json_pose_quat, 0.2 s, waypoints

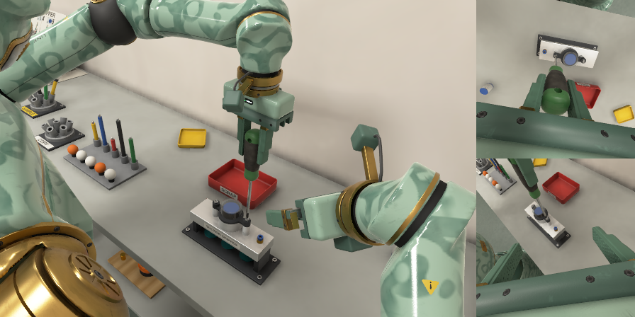R 418 -259 270, 29 69 -66, 92 -39 0, 110. L 445 -108 282, 1 0 -100, -14 99 0, 32. Base. Camera 80 -455 614, 57 60 -57, 75 -66 5
{"right": {"position": [0.418, -0.259, 0.270], "rotation": [0.228, -0.761, -0.501, -0.343], "gripper": 0.110}, "left": {"position": [0.445, -0.108, 0.282], "rotation": [0.003, -0.068, 0.998, 0.000], "gripper": 0.032}, "base": [0.000, 0.000, 0.000]}

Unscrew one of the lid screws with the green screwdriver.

{"right": {"rotation": [0.227, -0.759, -0.501, -0.348]}, "left": {"position": [0.445, -0.108, 0.283], "gripper": 0.000}, "base": [0.000, -0.001, 0.000]}
